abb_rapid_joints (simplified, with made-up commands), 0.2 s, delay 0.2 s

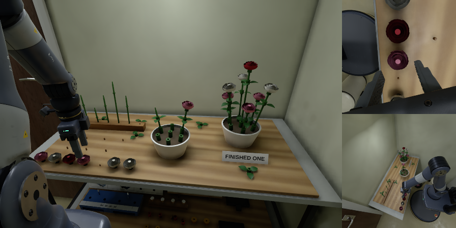R joints -10 30 112 0 39 92, 395 59 84, 0 0 -100, 99 13 0, 54. Torso joints 523. Base. Camera -108 -255 477, 88 1 -48, -1 -100 -4
MoveAbsJ [-9.9,29.7,111.7,0.1,38.8,92.0], v10, fine, tool0;
g_MoveTo 54.0;
Set_torso [522.9];
Set_base [0.0,0.0,0.0];

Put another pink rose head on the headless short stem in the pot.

MoveAbsJ [-10.1,31.5,112.2,0.6,36.1,92.1], v40, fine, tool0;
Set_base [-0.1,0.1,0.0];
